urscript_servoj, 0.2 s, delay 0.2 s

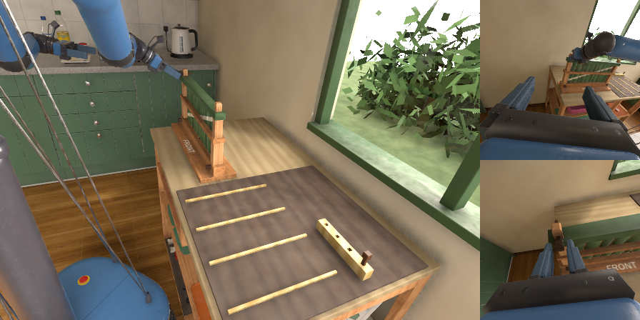R joints -41 42 49 -55 -83 -96, 666 54 264, 63 -52 -57, -64 -77 0, 28. L joints 50 25 71 83 -107 94, 528 418 319, 54 -83 -14, -84 -55 0, 94. Torso joints 804. Base. Camera -319 -737 589, 78 35 -52, 45 -89 7
servoj([-0.7153, 0.7353, 0.8532, -0.9552, -1.4453, -1.6806]) # right
rq_move(180) # right
servoj([0.8699, 0.4381, 1.2369, 1.4526, -1.8750, 1.6370]) # left
rq_move(0) # left
set_torso([0.804])
set_base([0.000, 0.000, 0.0000])

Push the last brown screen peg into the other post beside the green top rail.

servoj([-0.7393, 0.7198, 0.9244, -0.9356, -1.5051, -1.6767]) # right
set_base([0.000, 0.000, 0.0003])
